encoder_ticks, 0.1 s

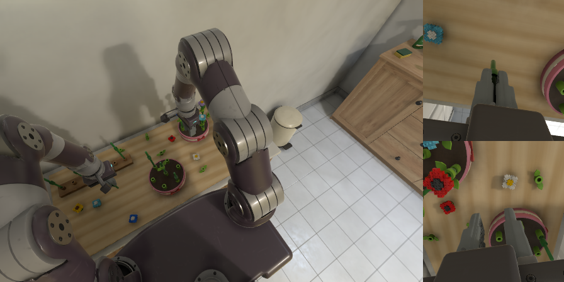R joints 1 32 18 101 1 29 81, 452 -197 211, 0 1 -100, -99 -13 0, 28. L joints -2 34 30 98 -1 18 3, 428 179 148, 1 1 -100, 0 -100 -1, 7. Torso joints 824. Base. Camera 2 -36 885, 45 -27 -85, -51 -86 0
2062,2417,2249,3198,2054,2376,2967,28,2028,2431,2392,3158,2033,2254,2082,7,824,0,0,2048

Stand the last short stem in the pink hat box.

2061,2418,2249,3198,2050,2374,2971,28,1938,2394,2410,3203,2048,2231,2157,0,824,0,0,2048
